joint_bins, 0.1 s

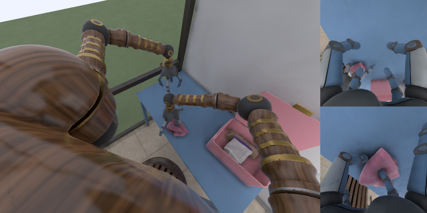R joints -10 74 -117 83 -101 73 15, 466 186 814, -2 -18 -98, -9 -98 18, 53, tips 0 -36 178, 146 0 157, 1 36 179, -145 0 158. L joints 55 91 -116 90 104 -61 -129, 682 354 959, -7 -20 -98, 92 37 -14, 109, tips 0 64 179, 64 0 179, 0 -64 179, -64 0 179. Torso joints 458. Base. Head 35 58. Camera 94 44 1684, 43 30 -85, 57 -82 0

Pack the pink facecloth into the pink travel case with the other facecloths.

126 128 128 126 130 131 127 58 128 128 128 128 128 128 128 128 128 128 128 128 128 128 128 128 128 128 128 143 128 128 128 128 128 128 128 128 128 128 128 128 128 128 128 128 128 128
